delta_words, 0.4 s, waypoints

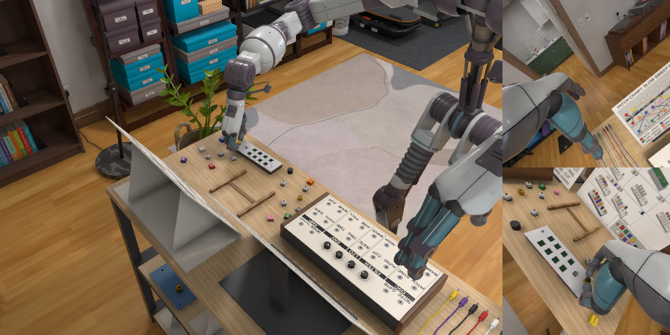R -56 913 1170, 9 98 18, -44 19 -88, 7, tips 24 39 133, 26 77 136, 9 55 80. L 262 453 369, 0 100 0, 86 0 52, 119, tips 22 14 152, 30 -130 154, 6 -130 154. Base. Camera 936, -1 66 75, 100 1 0

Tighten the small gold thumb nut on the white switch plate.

R left 1 near 2 ccw 31 close 1t500501500i500499500m500500500 L right 0 B500500500
